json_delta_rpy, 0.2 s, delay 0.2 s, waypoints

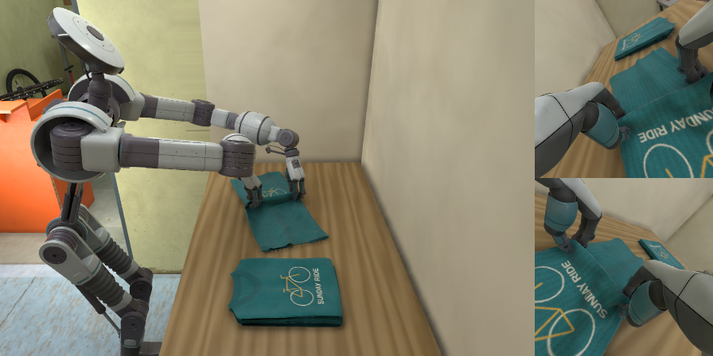R 598 124 49, 0 0 -100, 49 -87 0, 2, tips 23 51 150, 29 75 154, 6 72 153. L 788 159 50, -1 0 -100, -25 97 1, 3, tips 23 -50 151, 29 -74 154, 5 -71 153. Base. Camera 472 -1373 994, 11 87 -48, 99 -13 -1

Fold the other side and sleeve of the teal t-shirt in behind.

{"right": {"position": {"x": -0.7, "y": -0.2, "z": 39.4}, "rotation": {"roll": 0.2, "pitch": 0.1, "yaw": 0.3}, "grip": 0.00, "thumb": {"thumb_x": 1.3, "thumb_y": 20.5, "thumb_z": -8.7}, "index": {"index_x": 0.2, "index_y": -19.2, "index_z": -7.1}, "middle": {"middle_x": 0.3, "middle_y": -5.9, "middle_z": -2.7}}, "left": {"position": {"x": 1.4, "y": 0.0, "z": 39.5}, "rotation": {"roll": -0.2, "pitch": 0.2, "yaw": -0.1}, "grip": 0.00, "thumb": {"thumb_x": 2.1, "thumb_y": -23.0, "thumb_z": -9.0}, "index": {"index_x": 0.1, "index_y": 19.6, "index_z": -7.4}, "middle": {"middle_x": 0.9, "middle_y": 5.9, "middle_z": -3.1}}, "base": {"forward": -0.9, "left": 0.2, "turn_left": 0.0}}
